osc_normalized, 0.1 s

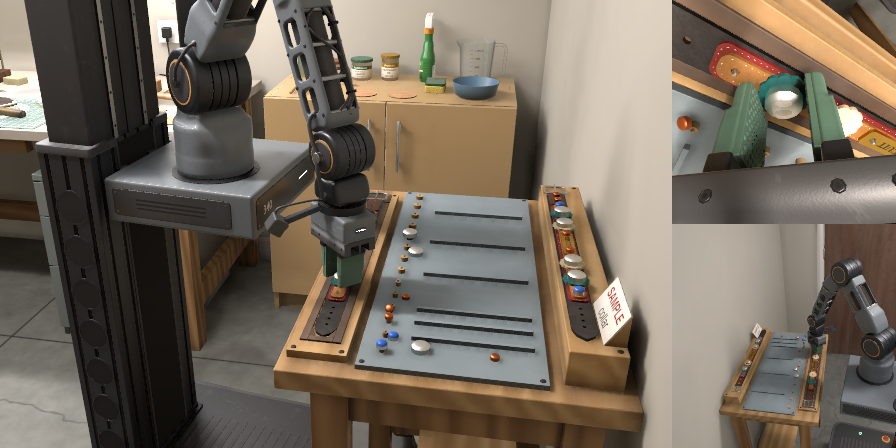R 362 -192 31, 0 0 -100, -77 64 0, 30. Base. Camera 654 -1089 528, -29 87 -41, 95 32 -1

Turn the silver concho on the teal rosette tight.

[0.000, 0.000, 0.000, 0.000, 0.000, 0.332, 0.36, 0.000, 0.000, 0.000]
